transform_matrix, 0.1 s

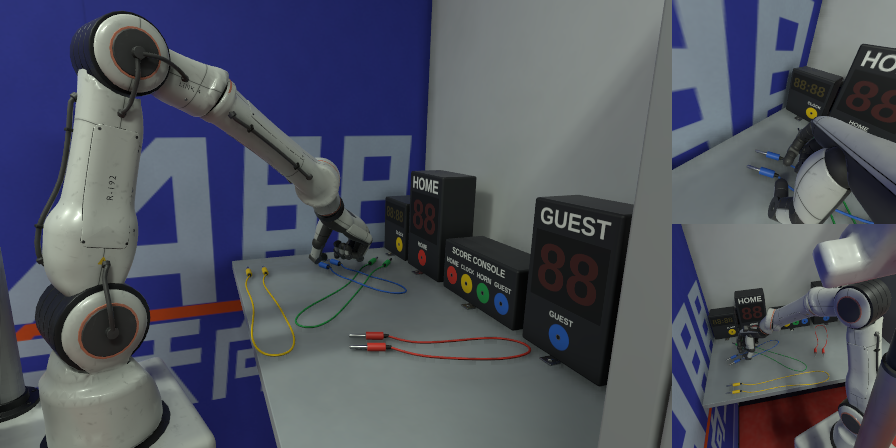R 614 211 30, -2 43 -90, 100 5 0, 12, tips 24 43 154, 25 90 157, 9 62 105, -14 57 94, -30 55 85. Base. Camera -2 -652 363, 58 79 -22, 80 -59 0
matrix: -0.046 0.999 -0.024 0.614 0.902 0.052 0.429 0.211 0.430 -0.002 -0.903 0.030; gripper: 0.012; thumb: 0.024 0.043 0.154; index: 0.025 0.090 0.157; middle: 0.009 0.062 0.105; ring: -0.014 0.057 0.094; little: -0.030 0.055 0.085
base: 0.000 0.000 0.000

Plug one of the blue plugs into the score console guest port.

matrix: -0.045 0.999 -0.027 0.614 0.897 0.052 0.440 0.216 0.440 -0.004 -0.898 0.027; index: 0.025 0.090 0.156; ring: -0.015 0.057 0.094
